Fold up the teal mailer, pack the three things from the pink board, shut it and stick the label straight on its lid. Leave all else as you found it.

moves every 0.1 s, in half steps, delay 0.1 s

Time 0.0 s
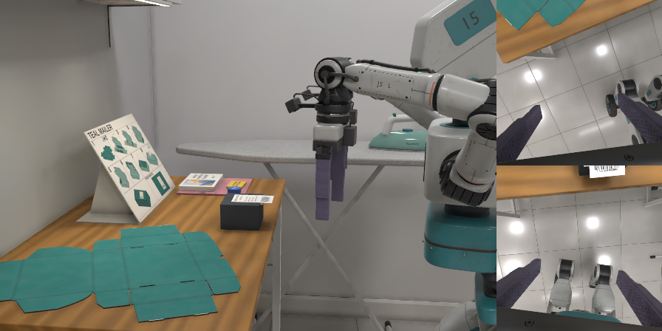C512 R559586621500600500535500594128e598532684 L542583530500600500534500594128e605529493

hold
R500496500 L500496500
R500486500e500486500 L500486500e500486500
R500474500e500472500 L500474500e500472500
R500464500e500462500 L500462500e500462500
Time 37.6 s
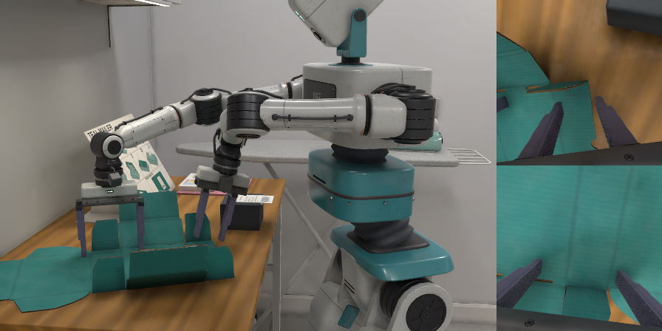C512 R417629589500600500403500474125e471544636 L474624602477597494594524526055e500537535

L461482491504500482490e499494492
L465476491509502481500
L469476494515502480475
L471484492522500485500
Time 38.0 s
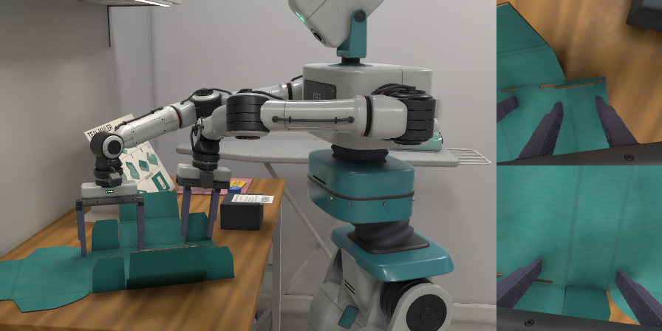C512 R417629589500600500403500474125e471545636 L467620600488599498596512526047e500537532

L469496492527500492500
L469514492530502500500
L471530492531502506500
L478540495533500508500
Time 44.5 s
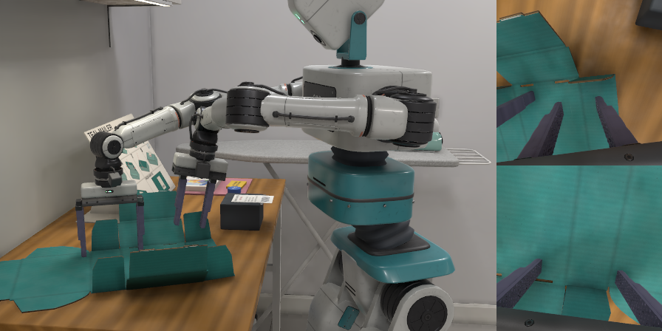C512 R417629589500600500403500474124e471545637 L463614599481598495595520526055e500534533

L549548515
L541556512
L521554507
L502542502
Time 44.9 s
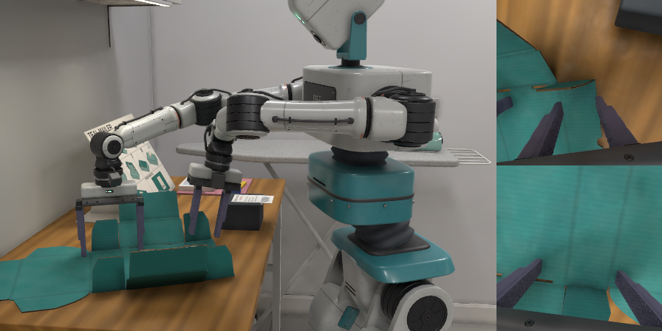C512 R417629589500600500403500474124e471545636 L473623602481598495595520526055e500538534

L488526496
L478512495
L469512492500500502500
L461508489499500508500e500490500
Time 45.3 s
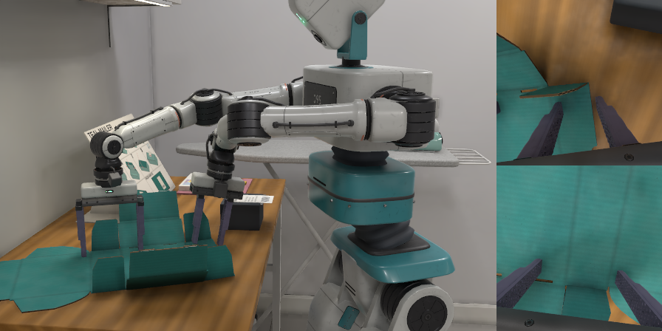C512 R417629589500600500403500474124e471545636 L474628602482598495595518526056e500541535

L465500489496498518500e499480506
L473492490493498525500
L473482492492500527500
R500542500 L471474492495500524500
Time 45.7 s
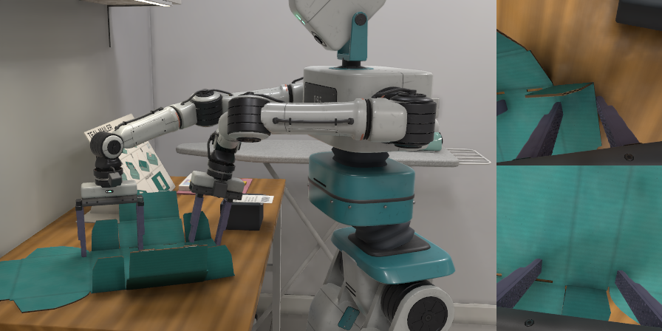C512 R417629589500600500403500474124e471545636 L472627602476597494593525525057e500538536

L469470490495498520500
L465470489
L459470488499498504500
L455470486503498496500
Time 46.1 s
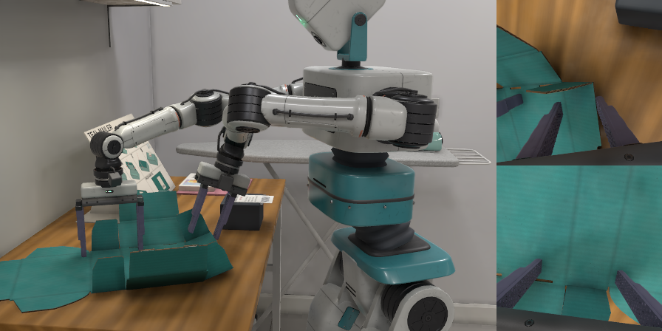C512 R417629589500600500403500474124e471545636 L471621602466594491591535524057e500534537

L450472485503498490500
L457478486504500484500
L467488490
L481498493500500498500
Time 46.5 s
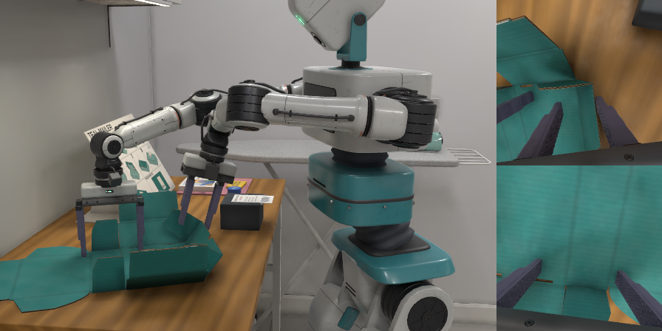C512 R417629589500600500403500474124e471545637 L464614600476597494594524525056e500533533

hold
hold
L516498502500500498500
L541498510501500496500
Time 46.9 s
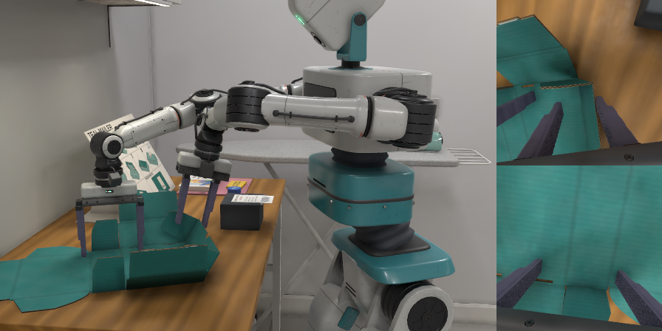C512 R417629589500600500403500474124e471545637 L464614600477597494594524525056e500533533

L549516513e501492510
L545540514498500502500e500508514
L523554507e500520516
L498556500500500502500
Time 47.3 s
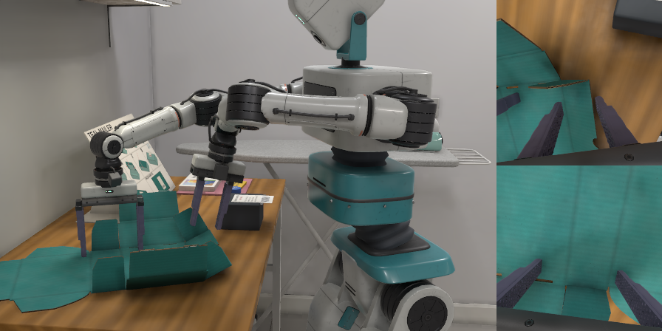C512 R417629589500600500403500474124e471545636 L474617602477597494594524525055e500533534

L475538493500500498500
L463512491503500492500
L459494488504500486500
L461480491506500483490
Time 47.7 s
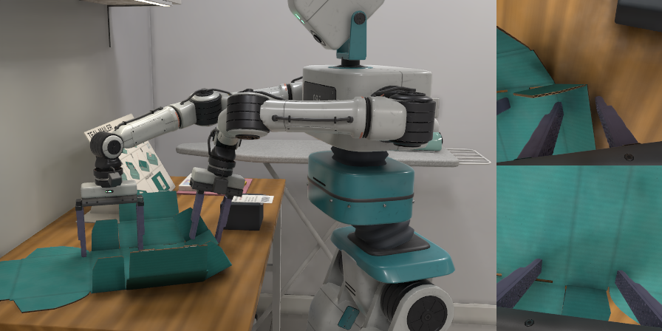C512 R417629589500600500403500474124e471545636 L471625601478597494594522525055e500537535

L463476491509500481500
L463478489515500482474
L463486489520500487500
L461494487527500494500
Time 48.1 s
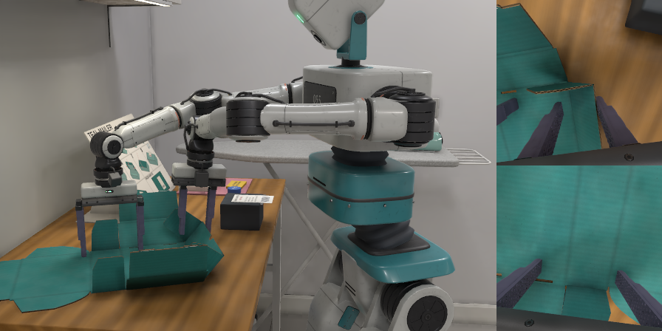C512 R417629589500600500403500474124e471545636 L466619600493600502596507526046e499539531

L463514487530500500500
L465532489531500506500
L473542492533500510500
L481546493533500510500e520546426
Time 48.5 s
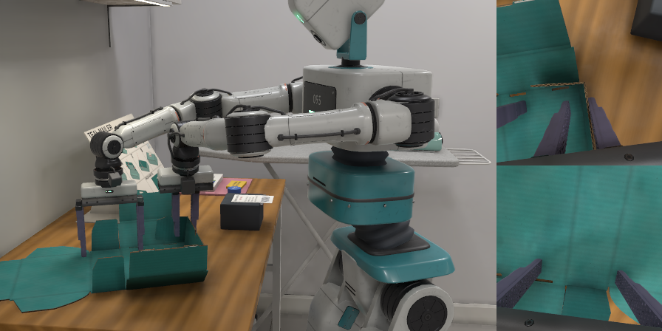C512 R417629589500600500403500474124e471545636 L459622598493596526597500526030e501547514

L489546494527500508500e520542442
L490542497522500505500e517538462
L492532499
R500538498 L492538497
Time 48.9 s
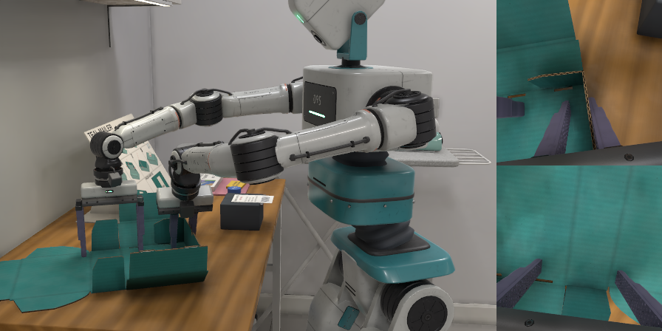C512 R417629589500600500403500474124e471545636 L458627598488590542597501526030e504553506

R500518498 L492538497500500498500
R496492499500500500465
R484464502
R466442510
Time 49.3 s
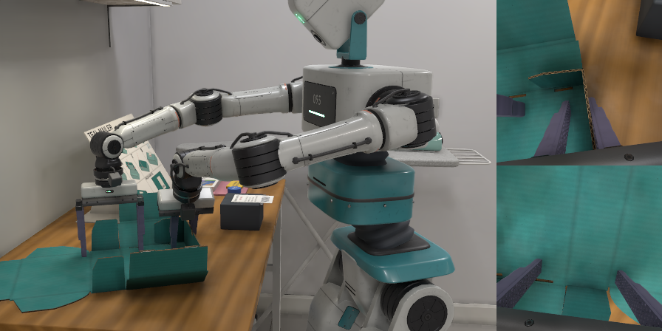C512 R417628589500600500403501474125e471545637 L458627598486588545597502526030e505554505

R466456528
R472480541
R482496532
hold
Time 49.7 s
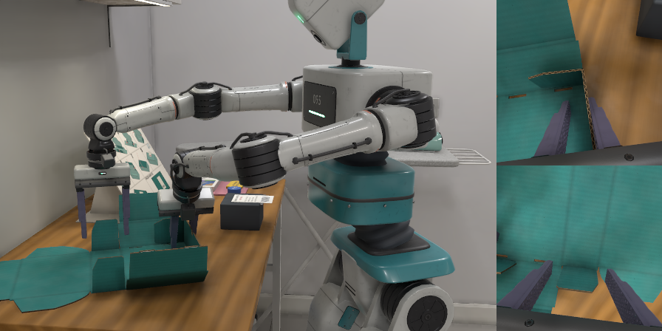C512 R411618594500600500403500474089e471541638 L458627598486588545597502526030e504554505

R496506501
R496506501
R496506501500500500485
R503504504
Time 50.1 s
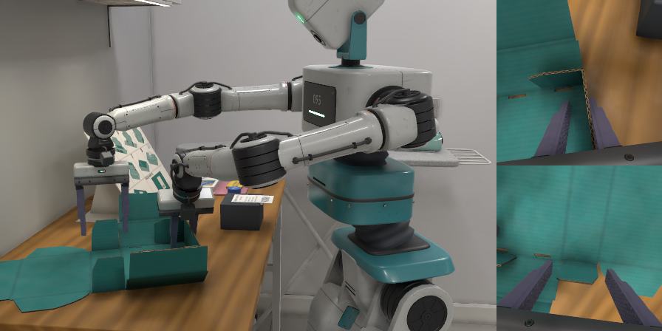C512 R411618595499600500403499474089e471540639 L458627598486588545597502526030e504554505

R511502508
R515494508
R515486506e498480528
R525484509e500476530
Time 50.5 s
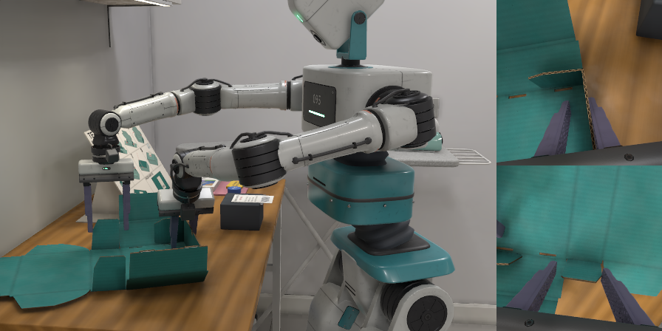C512 R414615597498600500403498474075e471537646 L458627598486588545597502526030e504553505

R531482510
R537484513
R541490512
R548500515
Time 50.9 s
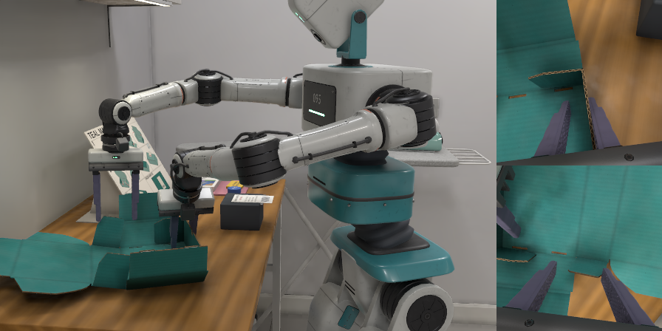C512 R419609598496600499403496474076e471533652 L458627598486588545597502526030e504553505

R550504517
R552510517
R550516517e506494527
R547522514
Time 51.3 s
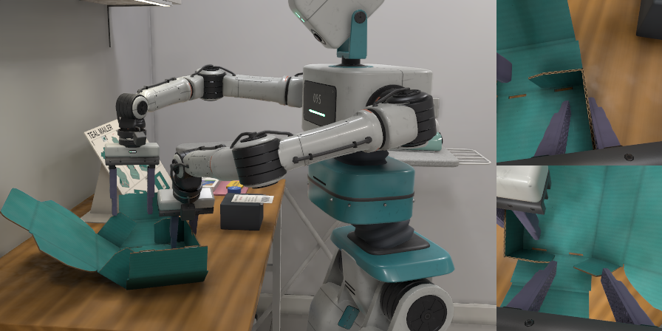C512 R429607600496600499403496474075e473531661 L458627598486588545597502526030e505553505

R545526514
R543530512
R535532509501500492494
R520538505
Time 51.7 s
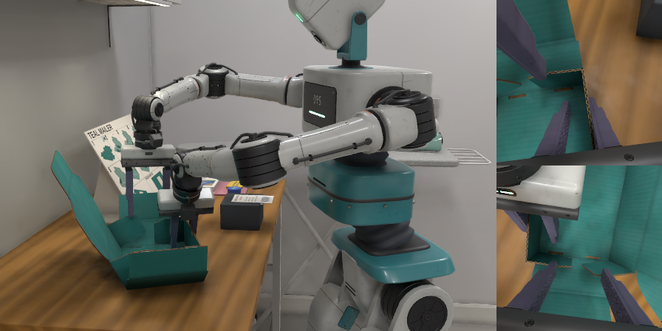C512 R438609602497600499403496474075e475530668 L458627598486588545597502526030e504554505

R504544503
R496542501
hold
hold
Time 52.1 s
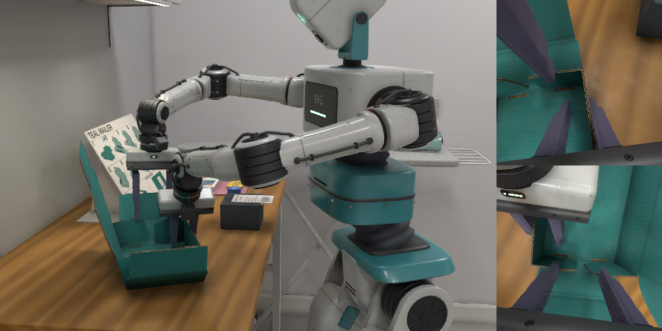C512 R440611603496600499403496475067e475531669 L458627598486588545597502526030e504554505

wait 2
R486518502
R475502503503496492513
R470496500
R468494496501500492526
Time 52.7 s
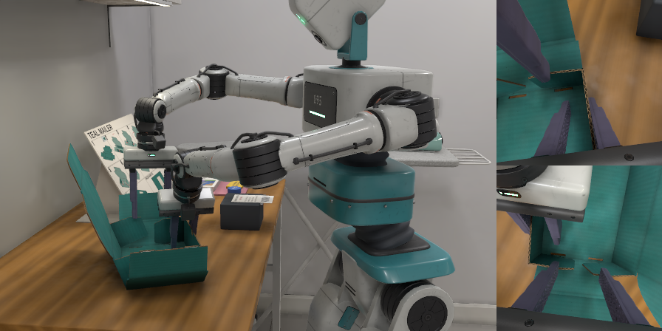C512 R437609602497600500404497473069e474530667 L458627598486588545597502526030e504554505

R465494491501500494500
R461498491e494494471
R453508490
R443514486
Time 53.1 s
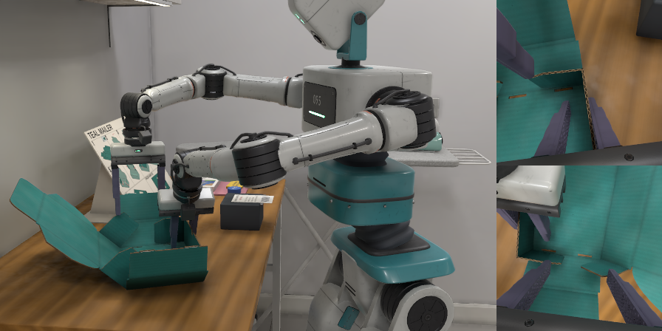C512 R430606601499600500404499474095e473530660 L458627598486588545597502526030e504554505

R444530484
R451542487500500500493
R476532497
R503510504500500498500
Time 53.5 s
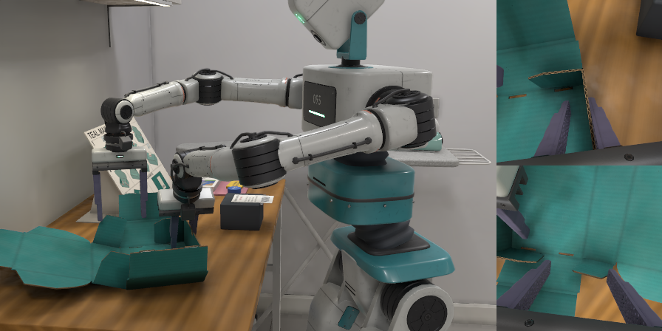C512 R420610598499600500404499474095e471534652 L458627598486588545597502526030e504554505

R523500509
R533502510
R537508513
R541512513e506490529
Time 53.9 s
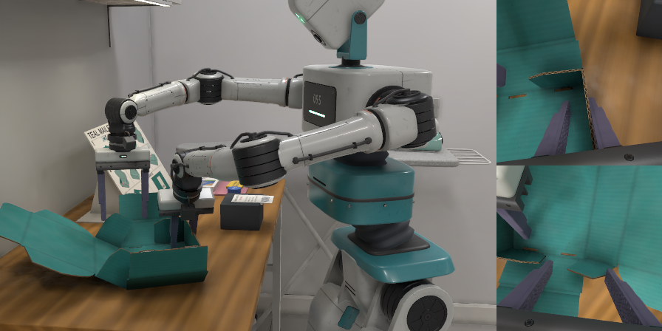C512 R423609599498600500404498474088e472533657 L458627598486588545597502526030e504554505

R543518514
R543524514
R540530515
R536536515501500492483
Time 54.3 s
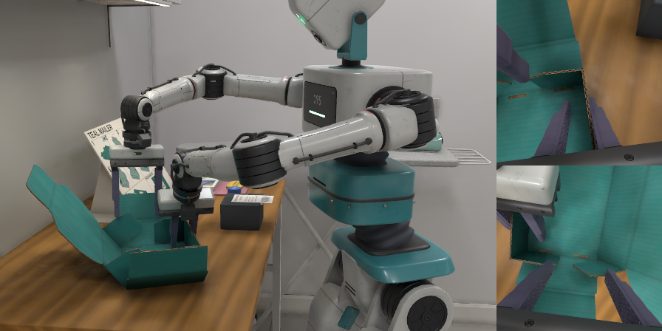C512 R432608601496600499404496474088e473530664 L458627598486588545597502526030e504554505

R529542512
R523546509
R513544508
hold
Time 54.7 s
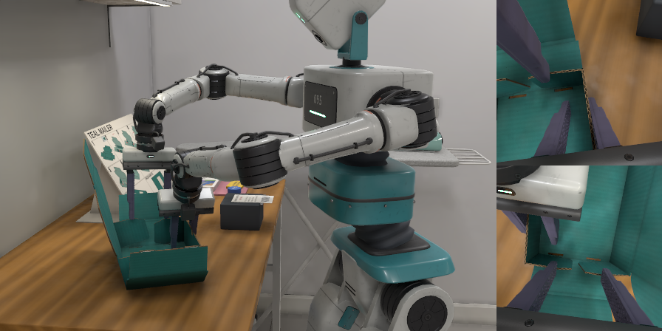C512 R438611602496600499404496474070e475531668 L458627598486588545597502526030e504554505

hold
hold
hold
R496532503503500492495
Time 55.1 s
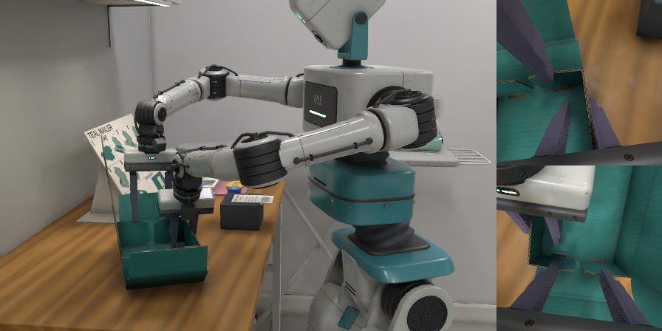C512 R439611602497600499403497474070e475531668 L458627598486588545597502526030e504554505

R497536506 L494534497499500496510
L501514492499496494500
L508488485499492494500
L514444470503478492500
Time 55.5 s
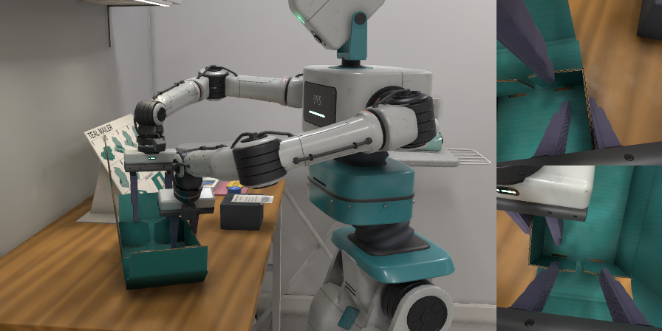C512 R439612603499600499403498474066e475531668 L459627597486589544596502528030e505554504

R492530503502500500500 L515404462509462493500e517442436
L517400452509456491500
L516412442509454491500
L517438418509454491500
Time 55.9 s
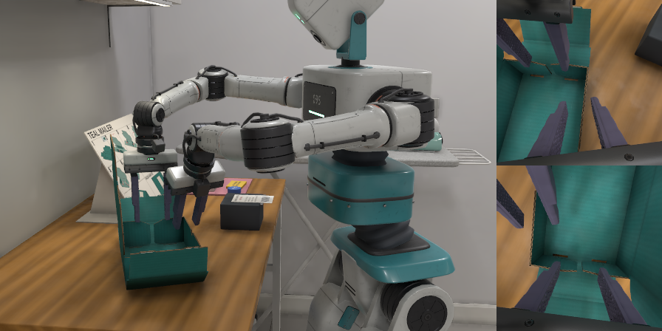C512 R440612603499600500403499474064e474531668 L463608588477587544585495553040e508544492

L516458397509456491500
L517470387507456491500e570480413
L517472387507454493500e577480420
L517474387509454493500e584482427
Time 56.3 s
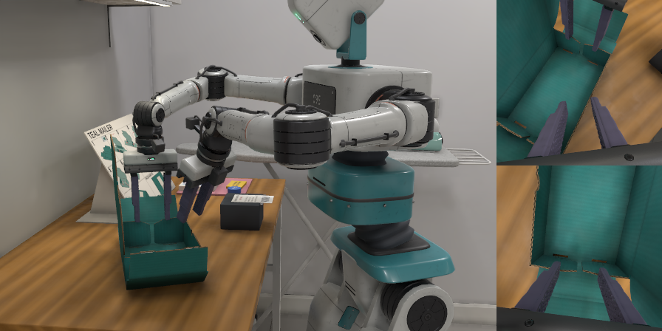C512 R440612603499600500403499474064e474531668 L467598566467586540561487578040e520538474

L515474385509454491500e590486433
L513474385507456491500
L507478386507456491500
L480492390509454493500
